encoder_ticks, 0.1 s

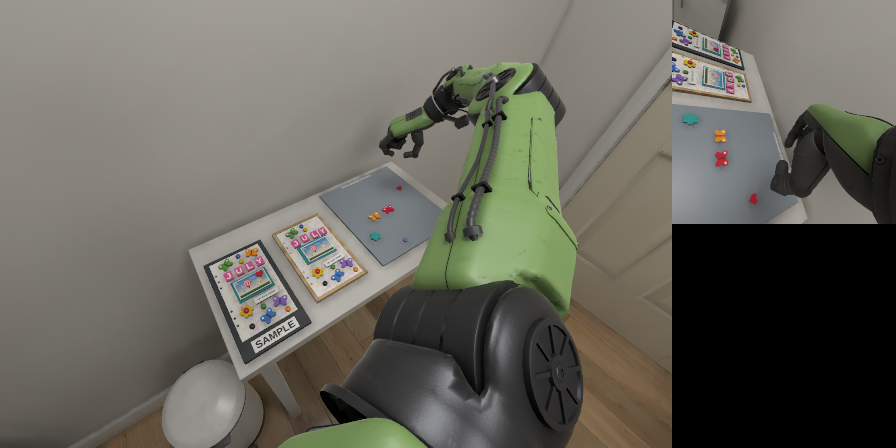R joints -50 103 38 70 76, 377 -674 137, 7 -2 -100, 85 53 5, 12, tips 17 27 106, 18 65 107, 6 43 73, -10 40 66. Torso joints 648. Base. Head -51 48. Camera 99 -62 593, 42 -52 -75, -78 -63 0
1484,3214,2478,2845,2913,12,17,27,106,18,65,107,6,43,73,-10,40,66,648,0,0,2048,1466,2596

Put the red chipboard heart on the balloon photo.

1477,3203,2439,2816,2894,13,17,27,106,17,67,108,6,43,74,-10,41,66,648,0,0,2048,1467,2596
